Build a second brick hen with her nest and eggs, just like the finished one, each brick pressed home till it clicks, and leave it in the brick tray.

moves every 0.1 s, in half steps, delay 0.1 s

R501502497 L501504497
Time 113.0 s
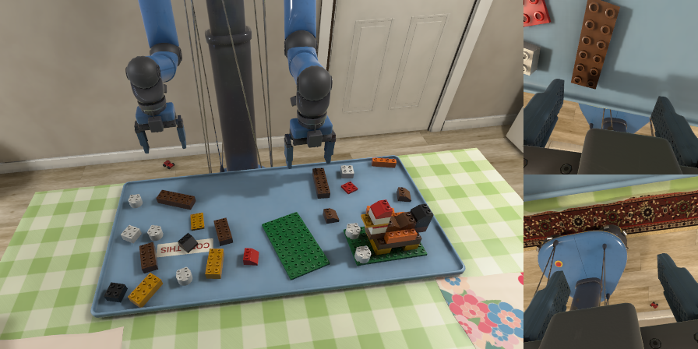C544 R427652441500600500401500484094e421619513 L526652421500600500401500484094e527609496

R501498497 L500500496
R501486497e497484525 L500486496e498492522
R500476496e497470525 L500476496e498480522
R501478497e498470527 L500478496e498480522
R499492498e498486527 L498492496e499496524
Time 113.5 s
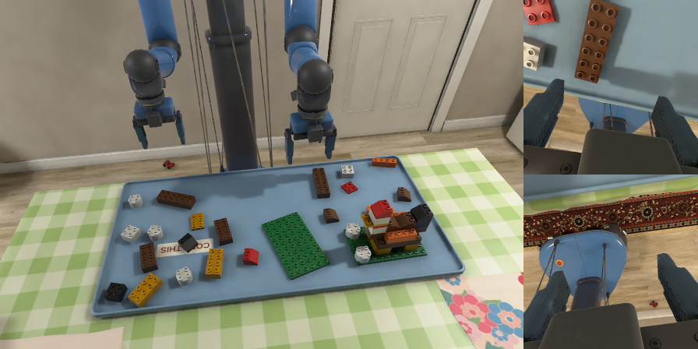C544 R427647441500600500401500484094e421614513 L526647421500600500401500484094e527604496

hold
hold
hold
hold
hold
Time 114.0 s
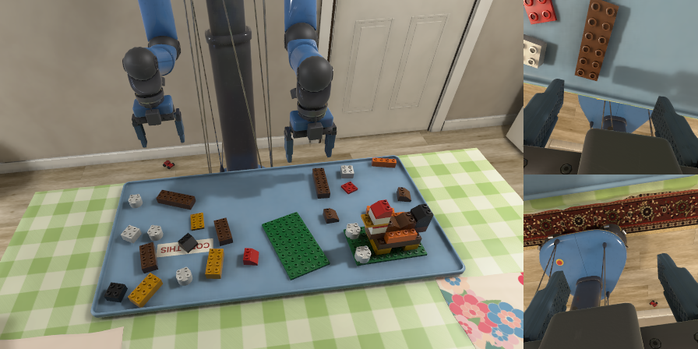C544 R427647441500600500401500484094e421613513 L526647421500600500401500484094e527604496

L502500506493500499500
L504498516486498497500
L507500532474498495500
L508502546462498492500
L509506559453496491500
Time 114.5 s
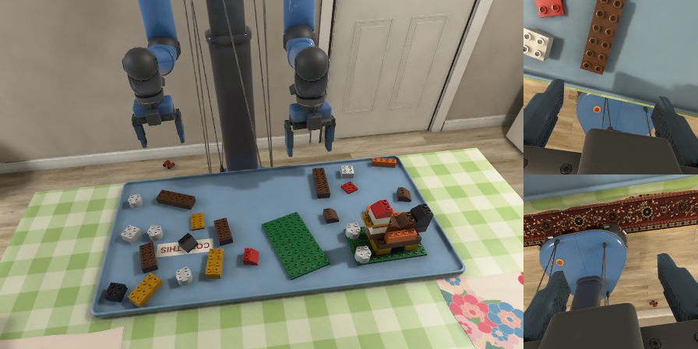C544 R427647441500600500401500484094e421613513 L527646428504598481401501483094e526611513

L511508564449496491500
L512510560450498490500
L510514554455498490500
L507516543463498494500
L506518530471498497500
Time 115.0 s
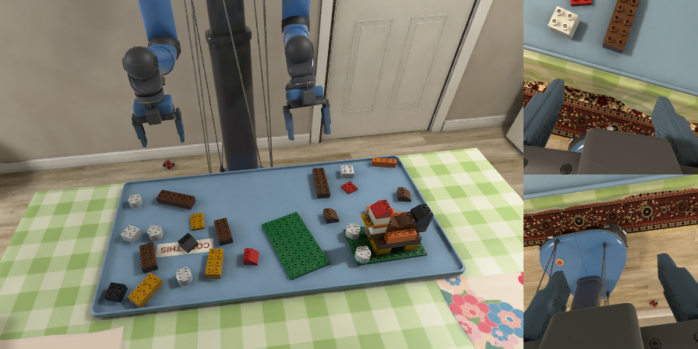C544 R427647441500600500401500484094e421613513 L530648445513580441402501480094e528612555

L504520520481500497500
L503520512490500498500
R501504497 L502514504496500500500
hold
hold
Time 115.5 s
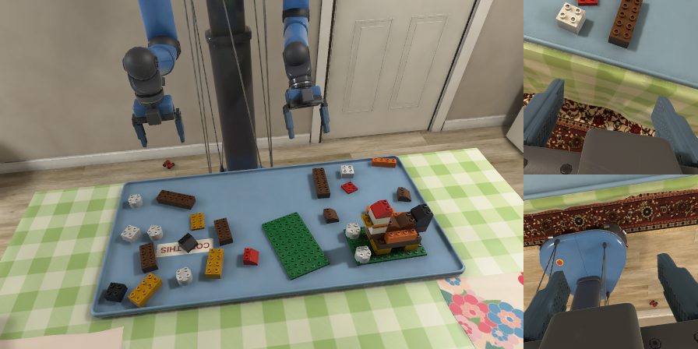C544 R427647441500600500401500484094e421613513 L530651448514573433402500480094e529609563

hold
hold
L503506497
L502510495
L502508495
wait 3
B502501500
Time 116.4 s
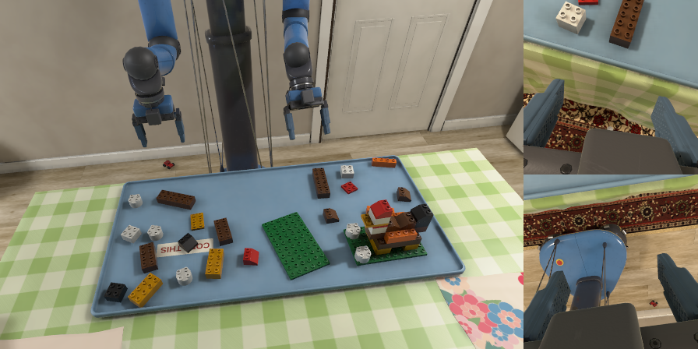C544 R427647441500600500401500484094e421613513 L531652448514573433402500480094e528609563

B506504499
B512508498
B519512497
L505508491 B526515496
B531518495
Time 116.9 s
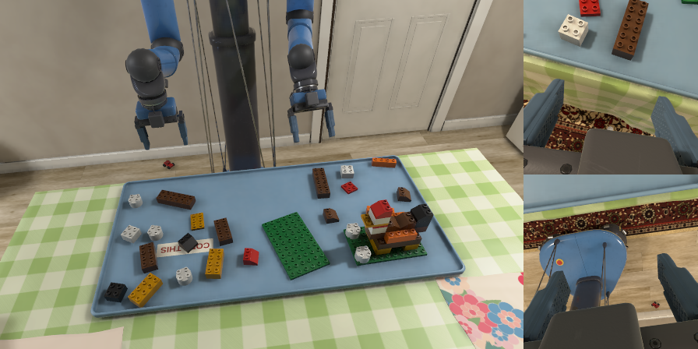C544 R432646435500600499401500485094e427613507 L535651441513573433402500481094e535609555

B534520495
B537522494
B539524494
B540525494
B540524494
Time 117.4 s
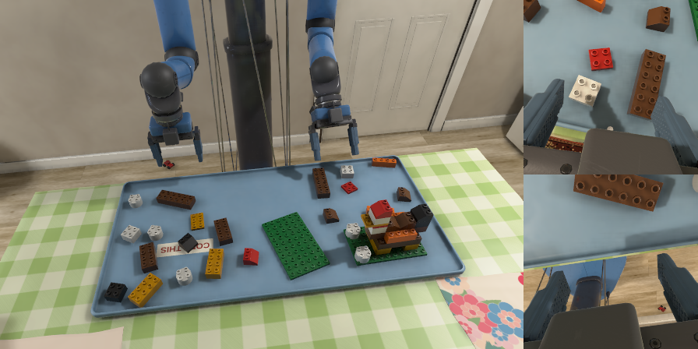C544 R445647416500600500401500488094e441613489 L549652420512573433401500483094e551609535

B539523493
B537522494
B534521495
B530518495
B524514496
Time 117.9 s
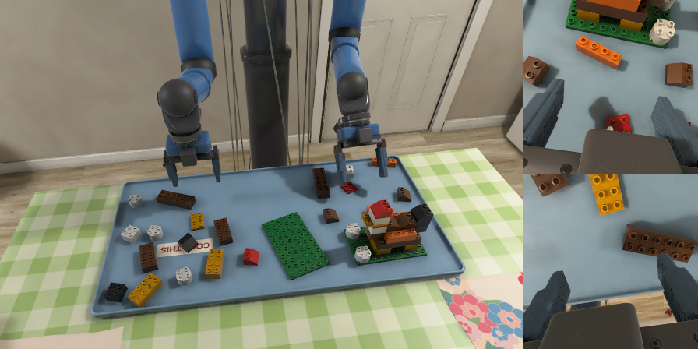C544 R457647399500600500401500490094e455613471 L561652400510574433401500485094e565609515

B518511497
B513508498
B507504499
hold
hold
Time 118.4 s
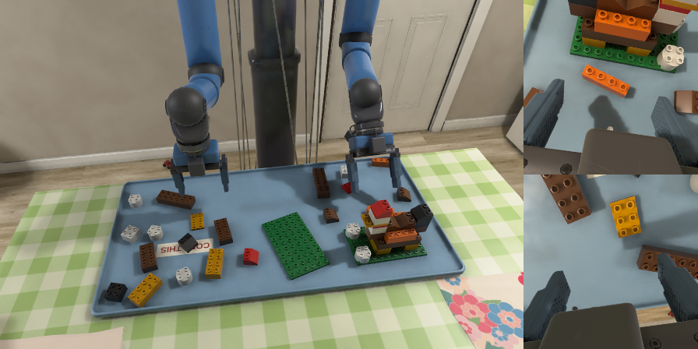C544 R461647393500600500400500490094e459613466 L565652394510574433401500486094e569609509

hold
hold
hold
R503504492 L502504495
R503500481496502500500
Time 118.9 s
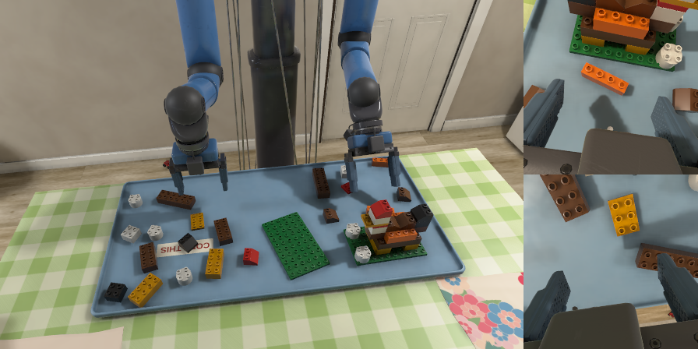C544 R461647394500600500400500490094e459613466 L565652394510573433401500486094e569609509

R506498467493504499500
R511502443496506500500
R515510420500508500460
R520518401503508501460
R521522389504510500460 L502506495
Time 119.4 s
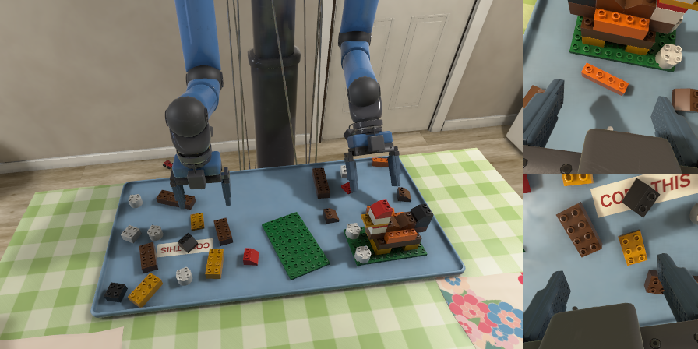C544 R464647377500600497400500496094e460611451 L564651394510573433401500486094e569609509

R521526394506510500500
R518530408504510498467
R514532429500508500500
R509532449
R506530467498502501500
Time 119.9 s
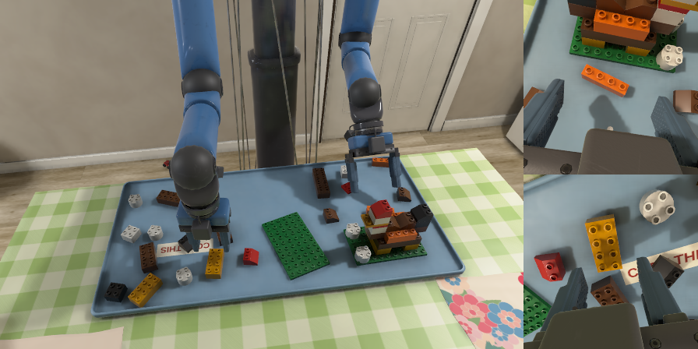C544 R469655355500600501400500504053e462603430 L565652394510573433401500486094e569609509

R503526481
R502516488
hold
hold
R500506496
hold
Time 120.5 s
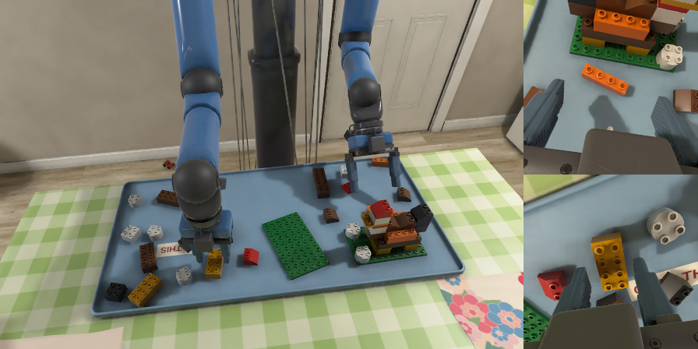C544 R469657353500600500400500505047e463602428 L565652394510573433401500486094e569609509

hold
hold
hold
R500506494
R501510491
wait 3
R498518496
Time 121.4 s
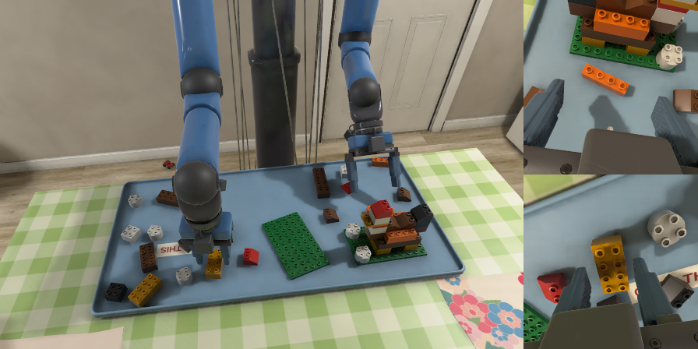C544 R469658352500600500400500505047e463602428 L565652394510573433401500486094e569609509

R498530496501500497500
R498530496
R500524494
R500518496
R502512495500500500460
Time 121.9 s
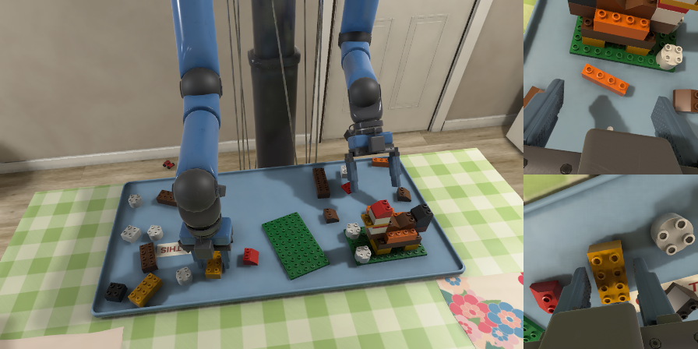C544 R469663352501600501400501505047e462602428 L565652394510573433401500486094e569609509

R502508495500500500460
R500506494500500500460
hold
hold
R500506496500500500467
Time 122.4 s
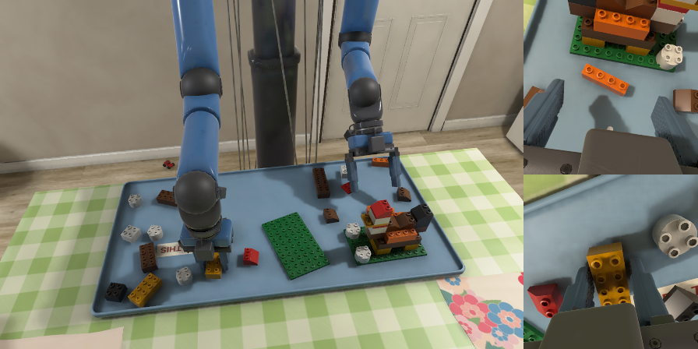C544 R469664352501600500400501505031e462602428 L565652394510573433401500486094e569609509

R502502495
R503488497500502500500
R506472500500506500500
R521462509500518500500
R540458518501532502500
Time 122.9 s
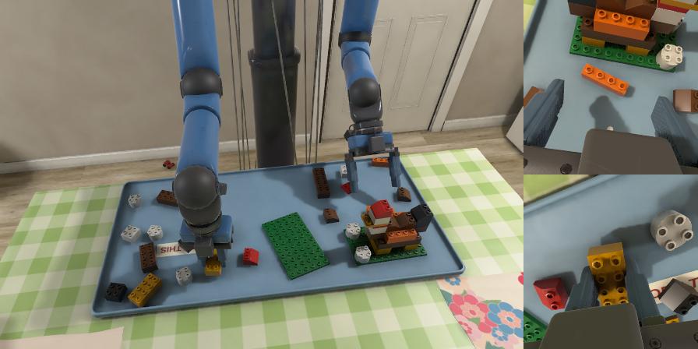C544 R470659353501600500400501509031e463603429 L565652394510573433401500486094e569609509

R555468529503544501500
R567484535502552499500
R570498538500556500500
R570506538500558500500
R570514538502558499500
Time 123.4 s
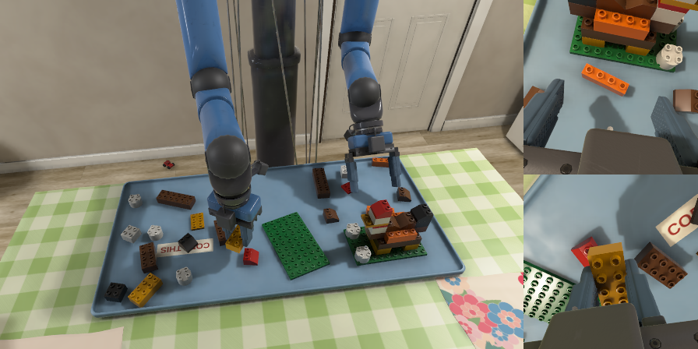C544 R487652364500600500415500553031e468606437 L565652394510573433401500486094e569609509

R569518536502556499500
R565520532500552500500
R558522530500548500500
R547522526501540497500
R538520519499530498500
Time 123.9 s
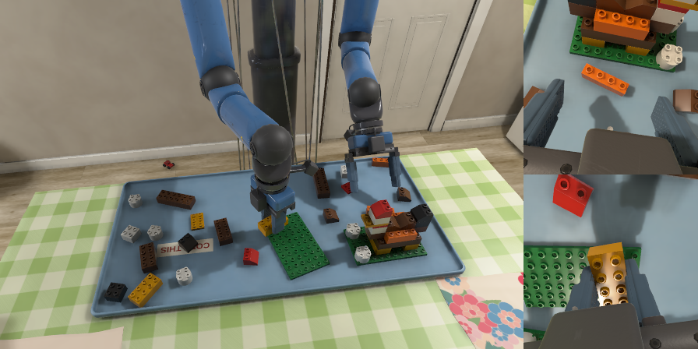C544 R504656374500600500451500587031e472608443 L565652394510573433401500486094e569609509

R524522510500518500500
R512522502500510500500
R506516498
hold
hold
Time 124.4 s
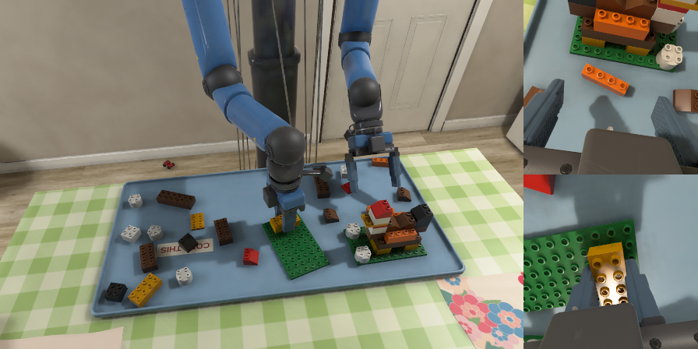C544 R509660377500600500462500593031e473608444 L565652394510573433401500486094e569609509

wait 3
R501504497
hold
hold
R503506497
R505508496502498499500
R502508495
R500510496
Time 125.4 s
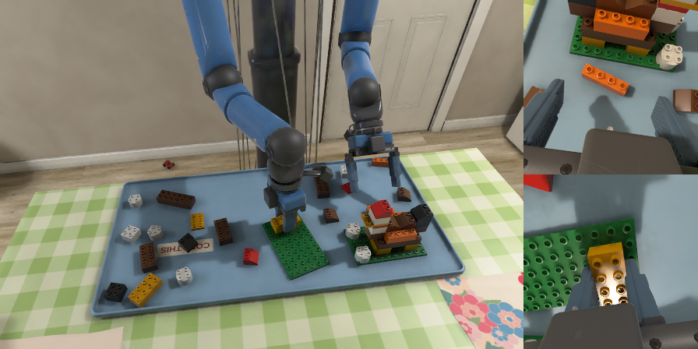C544 R509660377501600501461500592031e473608444 L565652394510573433401500486094e569609509

R500512496
R498512494
R498512496
R502516499
R504526498
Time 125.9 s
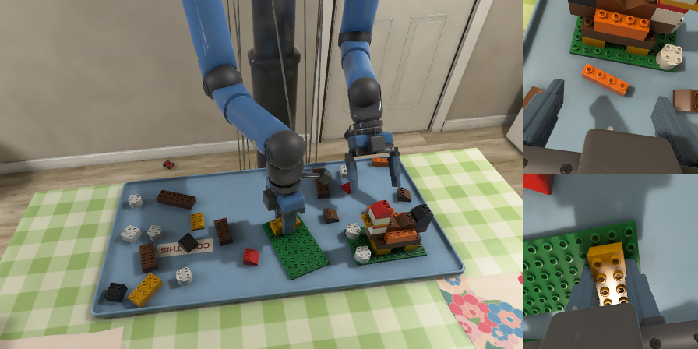C544 R509662377501600500461500592031e473608444 L565651394510573433401500486094e569609509

R503538497
R503538497
R501532497
R501520497
R501506497
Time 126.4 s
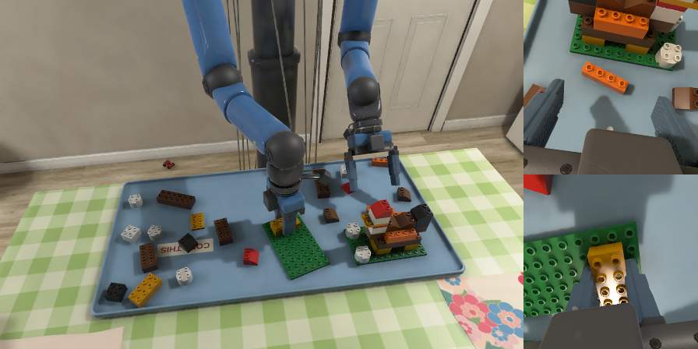C544 R509662377501600500461501592031e473608444 L565651395510573433401500486094e569609509

R501504497
hold
hold
hold
hold
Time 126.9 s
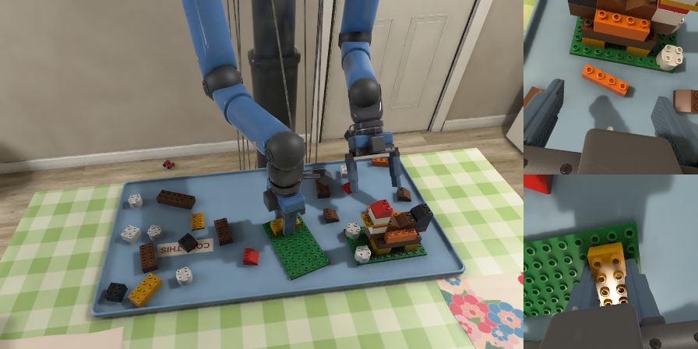C544 R509662377501600500461500592030e473608444 L565651394510573433401500486094e569609509

hold
hold
R502504495500500500512
hold
R501504497
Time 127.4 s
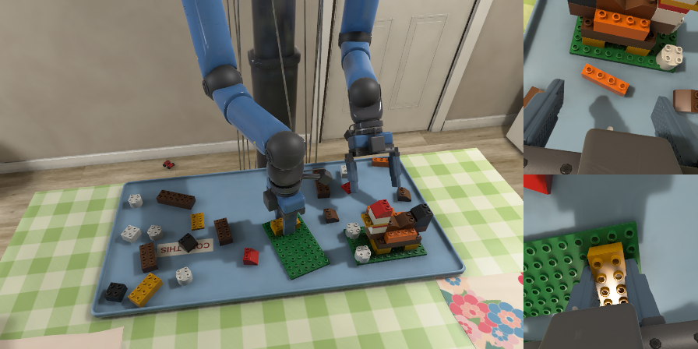C544 R509662377501600500461500592030e473608444 L565652394510573433401500486094e569609509

hold
R501506497
hold
R500500496
R500484496
R494472492500494500500
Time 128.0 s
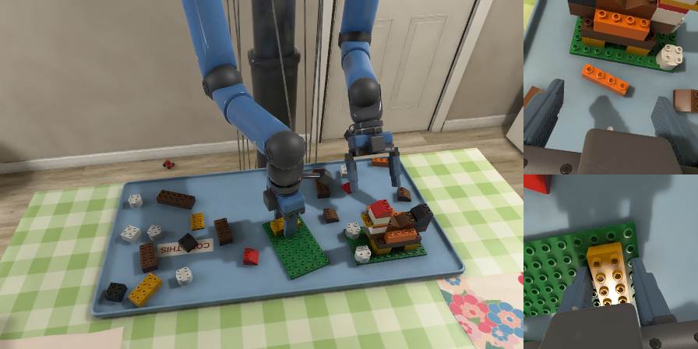C544 R509661377501600500461500592042e473608444 L565652394510573433401500486094e569609509

R475472482501478502500
R455480471501464502500
R441488462500452500500
R433496458500446500500
R432502457500444500500
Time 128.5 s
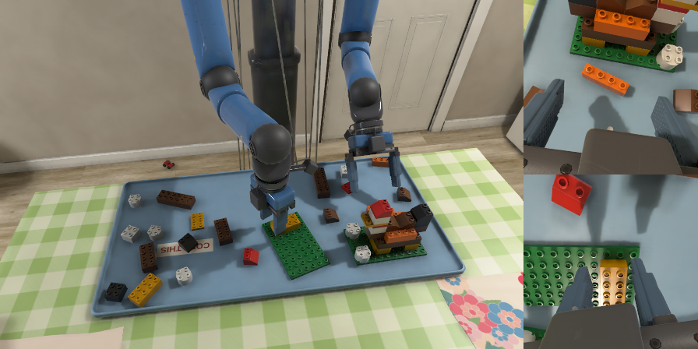C544 R498654371500600500435500576042e470607440 L565651394510573433401500486094e569609509

R432506457500444500500
R433506458500444500500
R430506457500444500504
R430506457501444502500
R432508457499444503500
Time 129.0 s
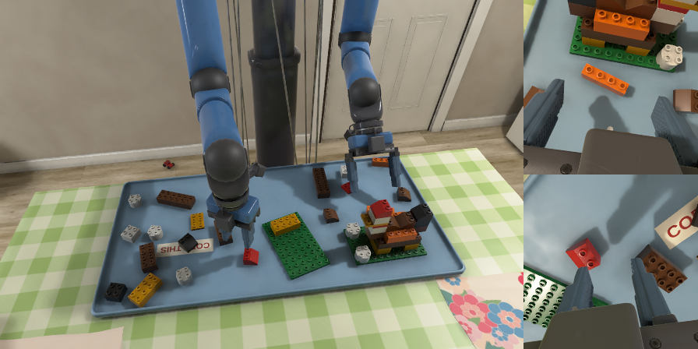C544 R478654360501600501405501532042e465604433 L565651394510573433401500486094e569609509

R432510457500442500500
R435510458500444500500
R440512460500450500500
R447512466500458500500
R455512471498464501500
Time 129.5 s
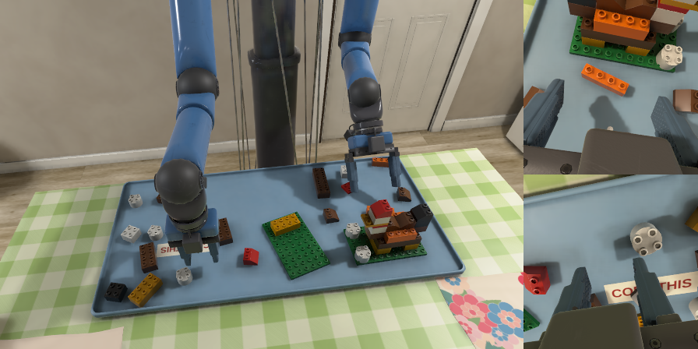C544 R460656349501600501402501481046e459600424 L565652394510573433401500486094e569609509

R467512477498472501500
R479512481500482500500
R488510486500490500500
hold
R498506494
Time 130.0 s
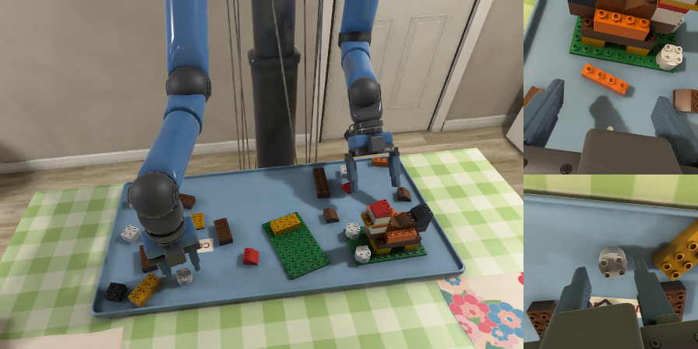C544 R453657345501600500407501462046e457598421 L565652394510573433401500486094e569609509

R500506496501500502500
hold
hold
R501520491500496500500
R501532491499494498500
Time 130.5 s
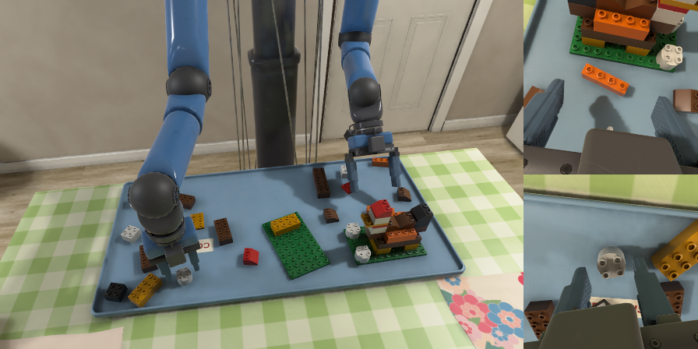C544 R453658345500600500408500462046e457598421 L565651394510573433401500486094e569609509

R501530491
R500526494
R500520494
R500514494500500500460
R500508494500500500460
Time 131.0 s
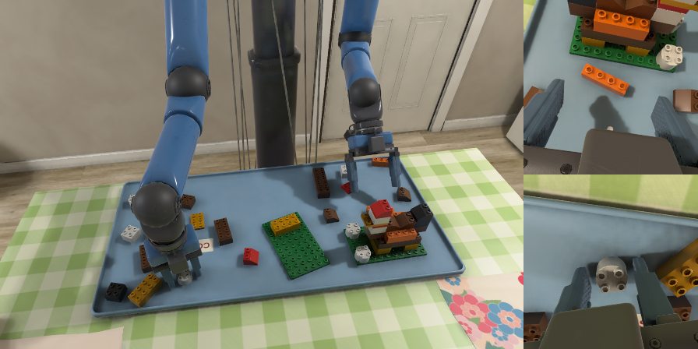C544 R454663345501600500409501460046e457597420 L565652394510573433401500486094e569609509

R500506494500500500460
hold
hold
R500508496501500502468
R502504495
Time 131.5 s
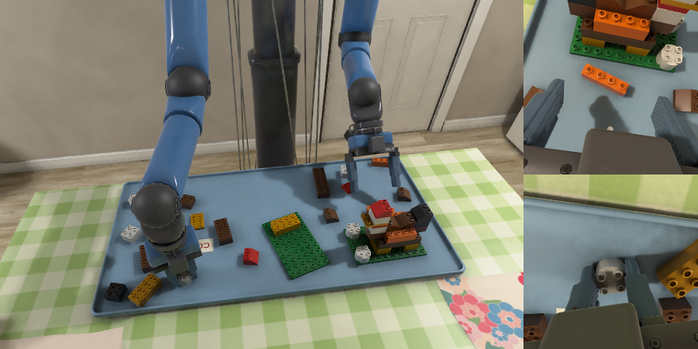C544 R453663345500600500409500459030e457597420 L565652394510573433401500486094e569609509

R505494496500500500500
R513482499
R539474510
R564472519
R586476529
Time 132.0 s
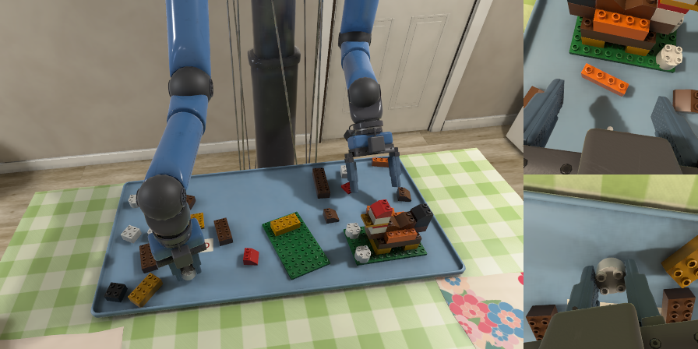C544 R460658347500600499409500459030e460600425 L564652394510573433401500486094e569609509

R601480534502502499500
R607486538
R607492538
R606500536
R603504535
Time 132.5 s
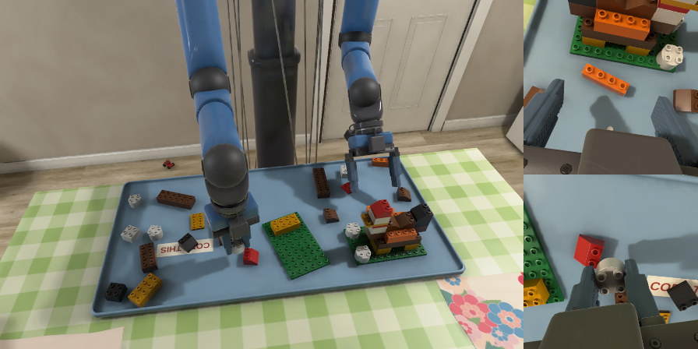C544 R488652359500600500408500460030e470604433 L565652394510573433401500486094e569609509

R595510532499502498500
R585516528
R567524520
R547530515502500499500
R526530506
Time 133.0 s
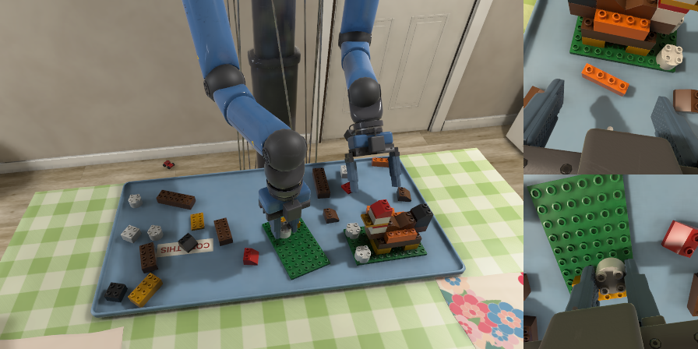C544 R510656368500600500408500461030e476604436 L565651394510573433401500486094e569609509

R510526498
R502518495
hold
hold
hold
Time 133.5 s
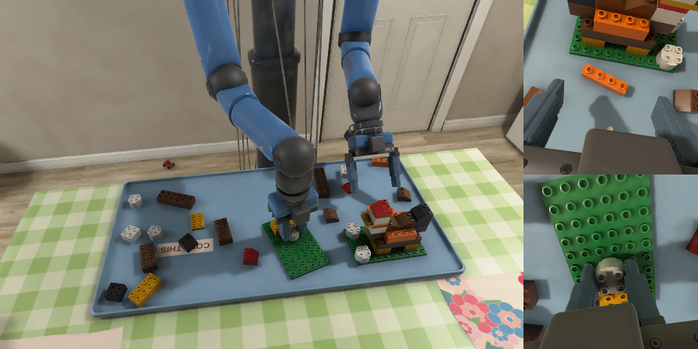C544 R512659369501600500408501461030e477604436 L565651394510573433401500486094e569609509

R499506498
R500510500
R499512498
R501510497
R502510495
R502512495
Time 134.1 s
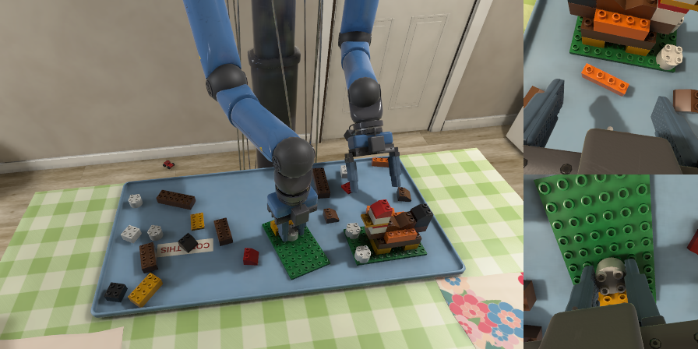C544 R512661369500600500408500461030e476604437 L565652394510573433401500486094e569609509

R500514496
R498516496
R499524498
R501530497
R501528497
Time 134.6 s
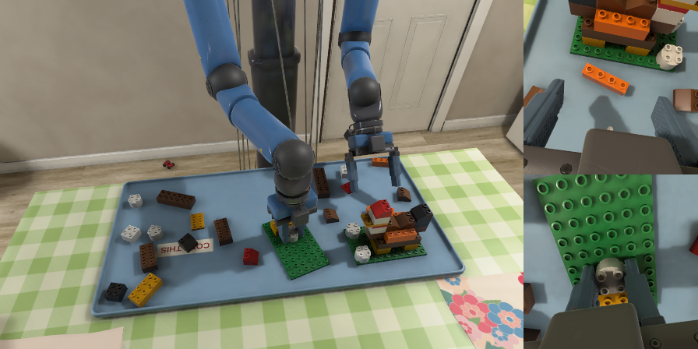C544 R512662369501600500408500461030e476604437 L565651394510573433401500486094e569609509

R501526497
R501516497
R501508497
R500506496
hold
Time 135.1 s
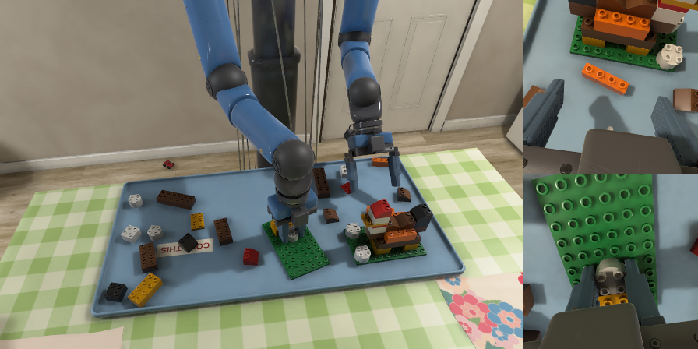C544 R512662369501600500408500461030e476605437 L565652394510573433401500486094e569610509

hold
hold
R501506497
hold
R501506497500500500512
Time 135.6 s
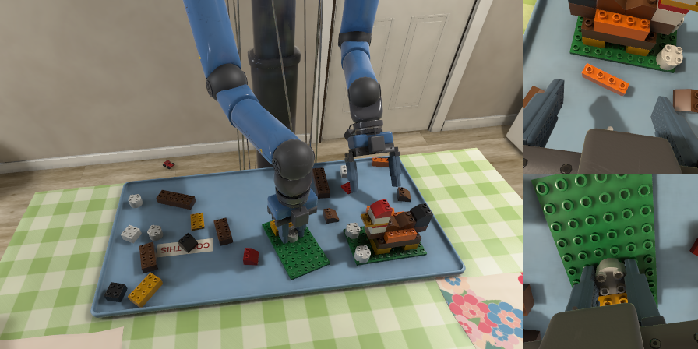C544 R512662369501600500408500461030e476605437 L565651394510573433401500486094e569609509

hold
hold
hold
R502502495
R502490495
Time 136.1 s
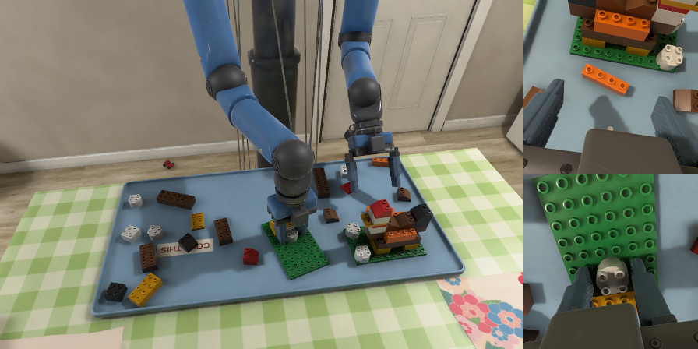C544 R512662370501600500408500461042e476605437 L565651394510573433401500486094e569609509

R500474494
R489456489502496499500
R474444485502494499500
R441458472501488502500
R412482461501480502500
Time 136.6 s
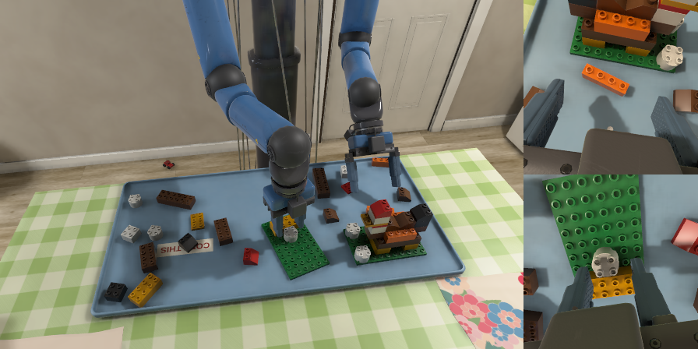C544 R508650367501600500409501458042e474604435 L565651394510573433401500486094e569609509

R399496455500476500500
R396502452500476500500
R396508452501476502500
R397512454501476502536
R399514455500476500500
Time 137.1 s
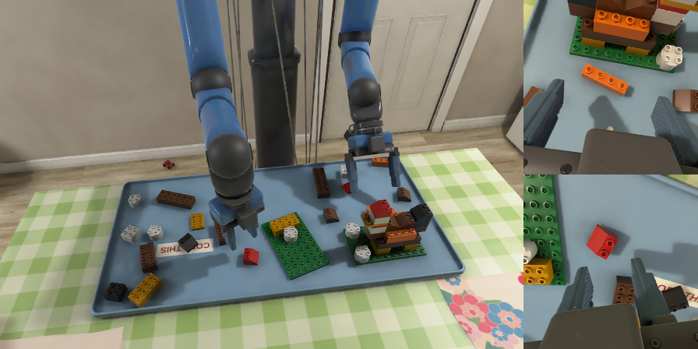C544 R479649356501600500421501438042e465602429 L565651394510573433401500486094e569609509

R398514453498478501500
R397518454499478503500
R398520453501476502500
R408522456500478500500
R419522460498482501500
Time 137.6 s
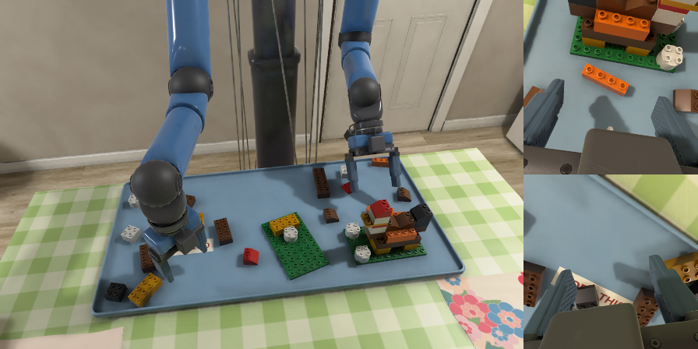C544 R450653344501600501437501422078e454596419 L565651394510573433401500486094e569609509

R432520465498486501500
R447520470500488500500
R464520476501490502500
R475520482
R488514488498498501500
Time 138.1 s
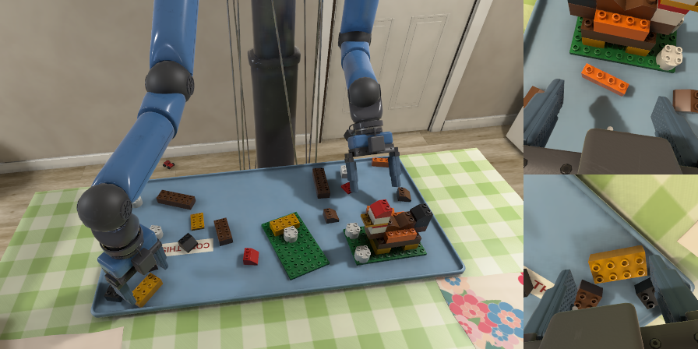C544 R435657338500600501447501415078e448589411 L565651394510573433401500486094e569609509

R496508491
hold
hold
R499518492
R499528492
